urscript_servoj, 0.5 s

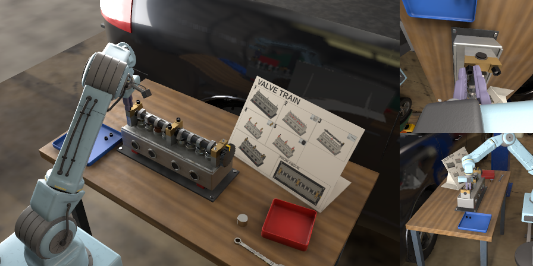R joints 3 39 40 89 -48 74 -84, 571 200 193, 0 -1 -100, 96 29 0, 12. Torso joints 493. Base. Camera -224 -666 1030, 63 44 -64, 57 -82 0
servoj([0.0581, 0.6720, 0.6966, 1.5493, -0.8391, 1.2923, -1.4722])
rq_move(213)
set_torso([0.493])
set_base([0.000, 0.000, 0.0000])

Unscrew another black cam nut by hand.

servoj([0.1117, 0.7034, 0.7883, 1.5450, -0.9169, 1.3219, -1.9866])
rq_move(255)
set_base([0.000, 0.000, -0.0002])
